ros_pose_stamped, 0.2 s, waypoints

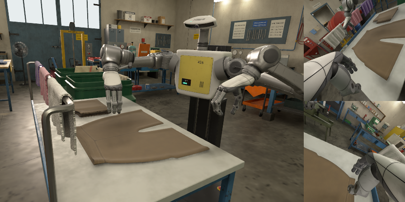R 710 -19 991, -1 0 -100, 59 81 -1, 40, tips 14 23 134, 25 79 135, 6 80 135, -11 82 131. L 476 338 1014, 0 0 -100, -74 67 0, 39, tips 14 -23 133, 25 -78 135, 6 -80 135, -11 -83 131. Base. Camera 1208 584 1236, -74 -62 -26, -65 76 4
right_pose: {position: {x: 0.7096, y: -0.0187, z: 0.9912}, orientation: {x: -0.308, y: -0.951, z: 0.003, w: 0.004}}
right_gripper: {position: 0.0402}
right_thumb: {thumb_x: 0.0141, thumb_y: 0.0231, thumb_z: 0.1337}
right_index: {index_x: 0.0247, index_y: 0.0790, index_z: 0.1351}
right_middle: {middle_x: 0.0063, middle_y: 0.0800, middle_z: 0.1349}
right_ring: {ring_x: -0.0112, ring_y: 0.0825, ring_z: 0.1313}
left_pose: {position: {x: 0.4763, y: 0.3378, z: 1.0137}, orientation: {x: -0.403, y: 0.915, z: 0.001, w: 0.000}}
left_gripper: {position: 0.0395}
left_thumb: {thumb_x: 0.0142, thumb_y: -0.0235, thumb_z: 0.1335}
left_index: {index_x: 0.0247, index_y: -0.0783, index_z: 0.1351}
left_middle: {middle_x: 0.0064, middle_y: -0.0799, middle_z: 0.1349}
left_ring: {ring_x: -0.0112, ring_y: -0.0825, ring_z: 0.1313}
base: {forward: 0.0000, left: 0.0000, turn_left: 0.000}

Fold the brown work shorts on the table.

right_pose: {position: {x: 0.7291, y: -0.0103, z: 0.9763}, orientation: {x: -0.294, y: -0.956, z: -0.001, w: 0.001}}
right_gripper: {position: 0.0457}
right_thumb: {thumb_x: 0.0136, thumb_y: 0.0190, thumb_z: 0.1339}
right_index: {index_x: 0.0247, index_y: 0.0813, index_z: 0.1355}
right_middle: {middle_x: 0.0063, middle_y: 0.0814, middle_z: 0.1353}
right_ring: {ring_x: -0.0112, ring_y: 0.0823, ring_z: 0.1313}
left_pose: {position: {x: 0.4703, y: 0.3182, z: 0.9959}, orientation: {x: -0.333, y: 0.943, z: 0.001, w: 0.000}}
left_gripper: {position: 0.0456}
left_thumb: {thumb_x: 0.0134, thumb_y: -0.0198, thumb_z: 0.1337}
left_index: {index_x: 0.0247, index_y: -0.0812, index_z: 0.1355}
left_middle: {middle_x: 0.0064, middle_y: -0.0822, middle_z: 0.1353}
left_ring: {ring_x: -0.0112, ring_y: -0.0823, ring_z: 0.1313}
base: {forward: 0.0000, left: 0.0001, turn_left: 0.000}
